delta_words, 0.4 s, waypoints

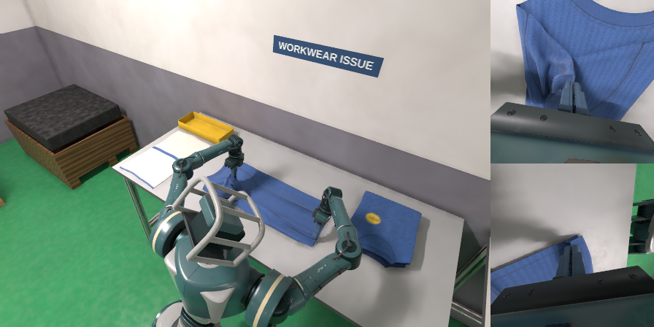R 321 1081 751, -29 89 -36, -51 -46 -72, 3. L -60 1046 1112, -6 99 -8, 57 11 81, 2. Base. Camera 1923, 0 66 75, 100 0 0

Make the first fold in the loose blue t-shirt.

R right 3 down 10 away 5 tipnear 2 ccw 1 tipleft 1 close 3 L right 10 down 23 away 13 tipaway 1 tipright 1 close 2
